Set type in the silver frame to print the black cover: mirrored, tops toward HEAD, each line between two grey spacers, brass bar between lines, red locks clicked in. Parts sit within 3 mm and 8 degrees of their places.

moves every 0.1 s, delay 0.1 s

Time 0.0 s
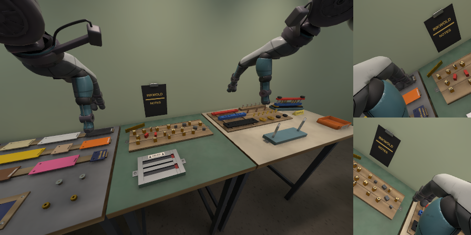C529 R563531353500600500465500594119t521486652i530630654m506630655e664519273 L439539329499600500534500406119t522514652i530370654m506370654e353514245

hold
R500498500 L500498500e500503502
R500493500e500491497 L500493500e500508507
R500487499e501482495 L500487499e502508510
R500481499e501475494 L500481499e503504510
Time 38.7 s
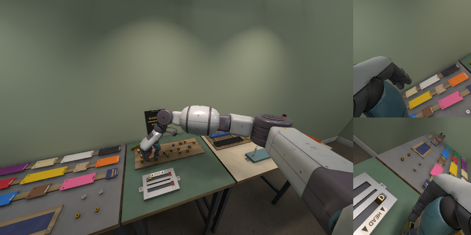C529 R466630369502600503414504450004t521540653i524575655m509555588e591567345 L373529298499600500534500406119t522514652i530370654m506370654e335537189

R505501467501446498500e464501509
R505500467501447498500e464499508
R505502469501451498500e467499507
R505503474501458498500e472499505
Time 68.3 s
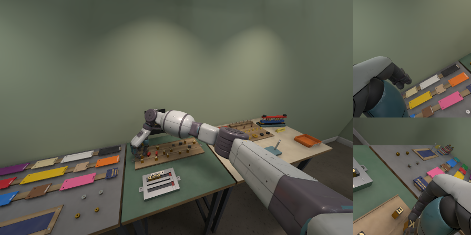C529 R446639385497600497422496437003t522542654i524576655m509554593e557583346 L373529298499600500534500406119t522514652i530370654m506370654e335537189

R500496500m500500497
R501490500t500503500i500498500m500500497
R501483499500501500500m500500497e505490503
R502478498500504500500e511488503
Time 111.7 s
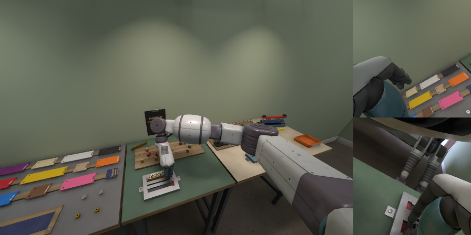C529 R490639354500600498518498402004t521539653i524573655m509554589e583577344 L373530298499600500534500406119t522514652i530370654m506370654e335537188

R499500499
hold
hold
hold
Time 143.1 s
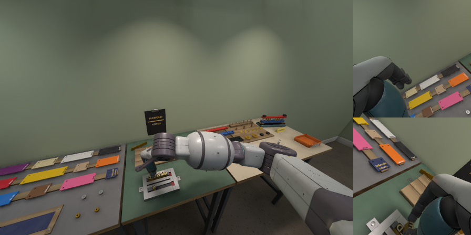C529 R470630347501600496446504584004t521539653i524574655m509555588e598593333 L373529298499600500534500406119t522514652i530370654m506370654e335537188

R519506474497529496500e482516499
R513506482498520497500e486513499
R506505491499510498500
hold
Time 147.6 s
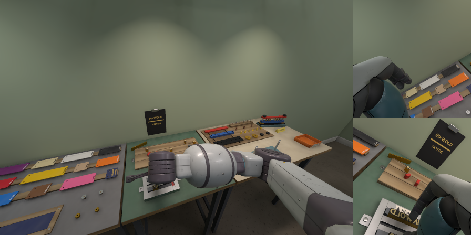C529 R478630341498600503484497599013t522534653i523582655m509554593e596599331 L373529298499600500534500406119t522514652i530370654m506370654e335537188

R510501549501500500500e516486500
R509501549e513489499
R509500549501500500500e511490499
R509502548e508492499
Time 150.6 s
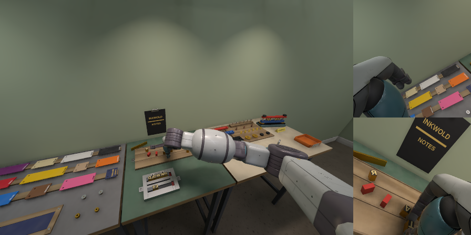C529 R487639387498600505484495599004t521541654i524576655m509555593e605594330 L373529298499600500534500406119t522514652i530370654m506370654e335537188

Ri500498499m500500498
R500498500m500500497
R500493500m500500496
R500486499t500502500
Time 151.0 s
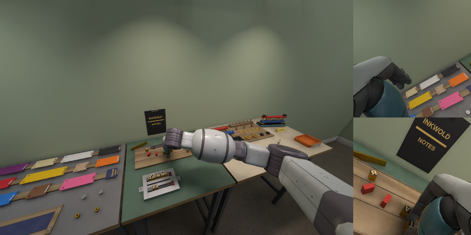C529 R487639387498600505484495599004t521541653i524576655m509555592e605593330 L373529298499600500534500406119t522514652i530370654m506370654e335537188

R499479499500499500500e501489504
R499478497500494500500
R499482493499487500500
R499490487498477499500
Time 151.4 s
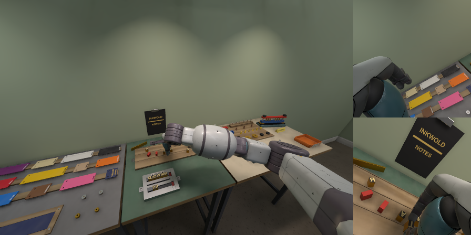C529 R487632387498600505481495598004t521541654i524576655m509555589e606590331 L373529298499600500534500406119t522514652i530370654m506370654e335537188

R499495482498468499500
R498499478498461499500e526483492
R497501476498457499500e523482494
R497500476498456500500e516483496
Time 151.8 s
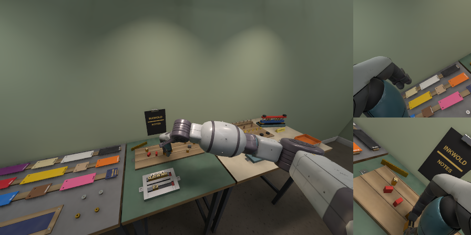C529 R486629379499600502442498582004t521541654i524576655m509555589e614585329 L373529298499600500534500406119t522514652i530370654m506370654e335537188

R497500476498456499500
R496499476498456499500e502486504
R496501475498456499500e494489508
R497500476498456499500e488495509
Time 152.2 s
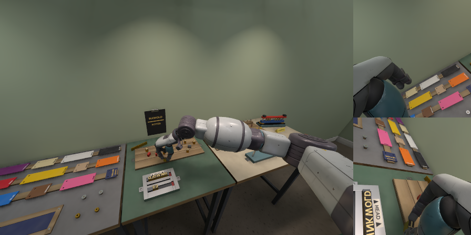C529 R484629369501600501405500531004t521541654i524576655m509555589e617578329 L373529298499600500534500406119t522514652i530370654m506370654e335537188

R496500475499454498500e480501511
R495499472500450498500e472505514
R495500470500447498500e465506517
R495500469500446498500e460505518
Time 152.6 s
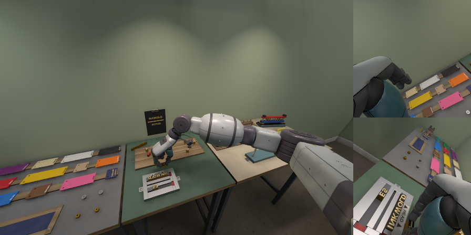C529 R483629360502600502403502475004t521541654i524576655m509555589e610578333 L373529298499600500534500406119t522514652i530370654m506370654e335537188

R495500469500445498500e457504518
R496500469501446498500e455502517
R496502471501449498500e457496517
R497503475501456498500e462492514
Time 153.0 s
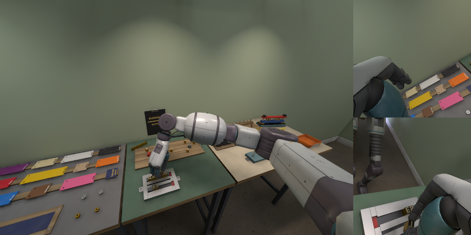C529 R481629346500600507457506410004t521541654i524576655m509555589e595579340 L373529298499600500534500406119t522514652i530370654m506370654e335537188

R498504480501464498500e469495510
R499505485501474499500e477499506
R499506490500483499500e485501504
R500503496500491499500
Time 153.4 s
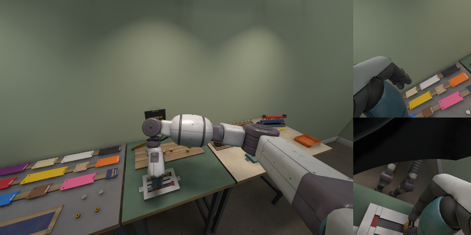C529 R480631337496600508508508401004t521541654i524576655m509555589e583578345 L373529298499600500534500406119t522514652i530370654m506370654e335537188

R500502499
hold
hold
hold
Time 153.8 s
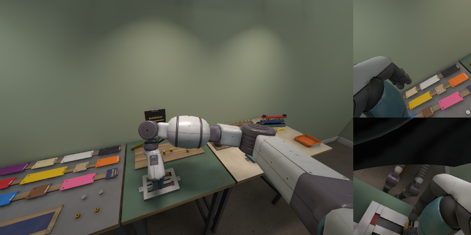C529 R479632336496600508516508402004t521541654i524576655m509555589e581578345 L373529298499600500534500406119t522514652i530370654m506370654e335537188

R500504500502500499500
R501509500504500499500
R501510500
R501508500
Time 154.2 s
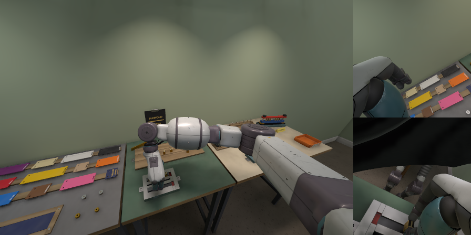C529 R480634336498599510516511402004t521541654i524576655m509555589e581578345 L373529298499600500534500406119t522514652i530370654m506370654e335537188

R500505499
R500504499
R500503499
R500503499499500500500
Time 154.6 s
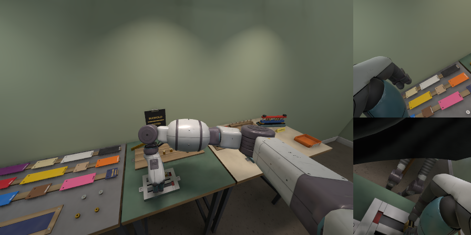C529 R480637336498599511516511402004t521541654i524576655m509555589e581579344 L373529298499600500534500406119t522514652i530370654m506370654e335537188

R500502500496500499500
R499502502494500498500
R499504504492500497500
R498504504492500497500
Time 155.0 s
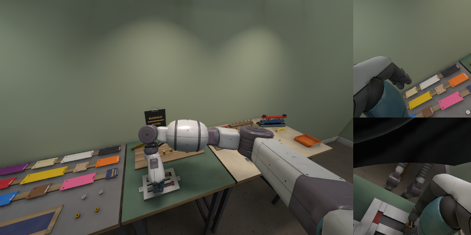C529 R480638336499600505516505401004t521541654i524576655m509555589e580581344 L373529298499600500534500406119t522514652i530370654m506370654e335537188

R498503502494500498500
R498501500
R498501499
R498501499
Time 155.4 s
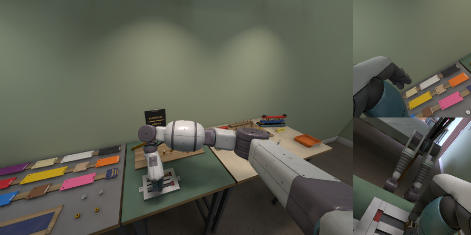C529 R479639337502600498517497401004t521541654i524576655m509555589e577582344 L373529298499600500534500406119t522514652i530370654m506370654e335537188

R498501499
hold
hold
hold
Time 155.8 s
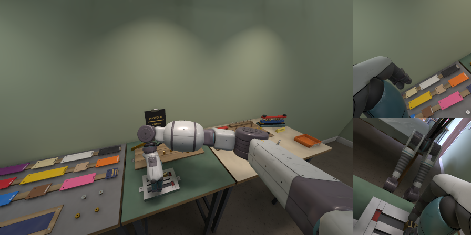C529 R478639336502600498517498401004t522541654i524576655m509555589e576582345 L373529298499600500534500406119t522514652i530370654m506370654e335537188

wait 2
Rt500501500i500499500
Rt500499500i500501500
hold
Rt500498500i500501500
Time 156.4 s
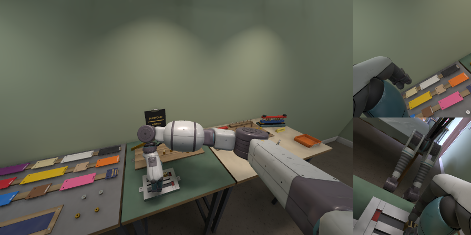C529 R478639336502600498517498401004t522541654i524576655m509555589e576582345 L373529298499600500534500406119t522514652i530370654m506370654e335537188

Ri500501500
Rt500496500i500503500
Rt500494500i499504500
Rt500493500
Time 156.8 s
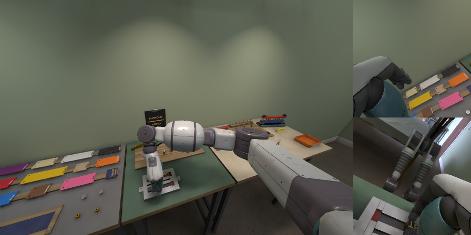C529 R478639336502600498517498401006t522540653i524578655m509555589e576582345 L373529298499600500534500406119t522514652i530370654m506370654e335537188

Rt500494500i500501500
R500500500m500500501
R500496500t499500500m500500502
R500491500t500501500
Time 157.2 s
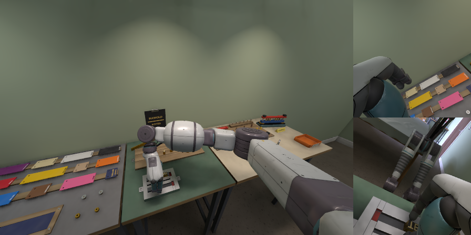C529 R478639336502600498517498401014t522533653i523580655m509555589e576582345 L373529298499600500534500406119t522514652i530370654m506370654e335537188

R501484501500501500500t500502500m500500502
R502479503500503500500i499501500m500500502e505488503
R506481510500508500500m500500502e512487501
R511486517500515500500e521491498
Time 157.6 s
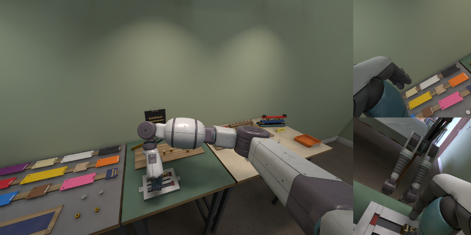C529 R479634336502600498515498401013t522534653i524580655m509555591e577580345 L373529298499600500534500406119t522514652i530370654m506370654e335537188

R519494527499524500500e534495493
R524498536499532500500e543497489
R528500542500537501500e549496485
R529501544500539501500e550496482
